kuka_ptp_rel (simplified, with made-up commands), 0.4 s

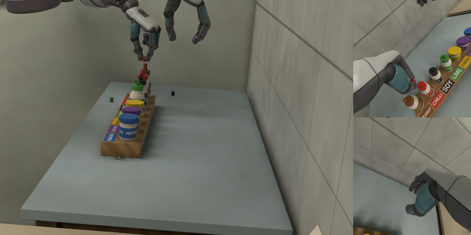R joints 120 23 -81 98 60 -88 71, 778 68 337, 0 0 -100, 100 3 0, 46, tips 21 24 153, 34 91 154, 9 91 154. L joints 65 83 -37 130 65 -62 36, 592 356 213, 3 0 -100, -97 23 -3, 1, tips 21 -43 153, 24 -71 155, 9 -56 78. Torso joints 455. Base. Camera 1040 -1432 554, -17 94 -29, 98 20 7

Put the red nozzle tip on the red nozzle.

R: PTP_REL {A1 0.01, A2 0.09, A3 0.03, A4 0.14, A5 0.01, A6 -0.02, A7 0.05}
R: GRIP(46.2)
L: PTP_REL {A1 -0.16, A2 -0.26, A3 -0.13, A4 0.35, A5 -0.05, A6 -0.09, A7 -0.22}
L: GRIP(0.0)
